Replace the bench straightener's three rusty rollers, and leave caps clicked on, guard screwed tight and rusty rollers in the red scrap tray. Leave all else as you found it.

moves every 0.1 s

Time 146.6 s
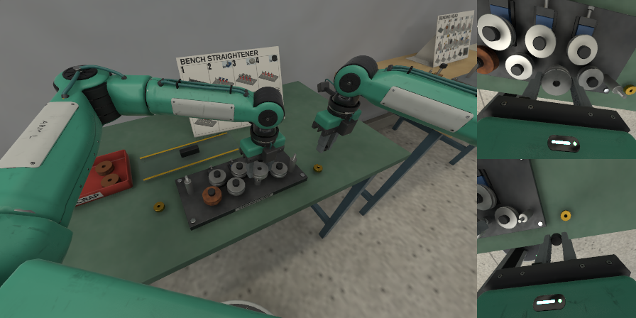C546 R563600355500600500590500544020e631553292 L513613342500600501590500544053e422550340

L499508500
L499507499
L499505499
hold
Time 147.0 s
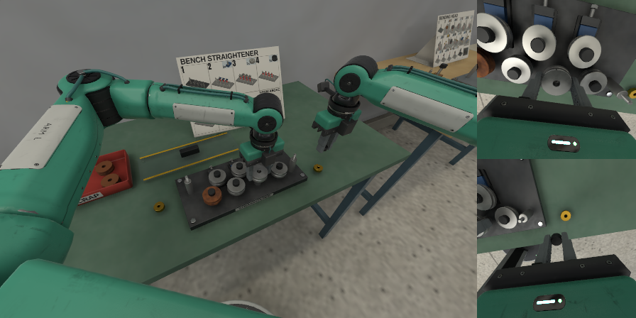C546 R563600355500600500590500544020e631553292 L513616342500600500590500544053e422552340

hold
L500498499
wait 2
L500505499
L500511499
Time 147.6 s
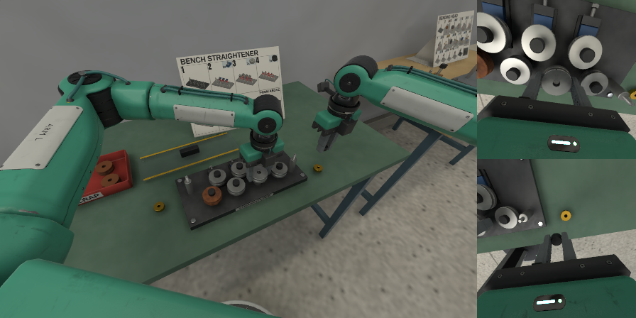C546 R563600355500600500590500544020e631553293 L513618342500600500590500544053e422552341

L500511500
L500507500
L500503500
L500502500500500500514
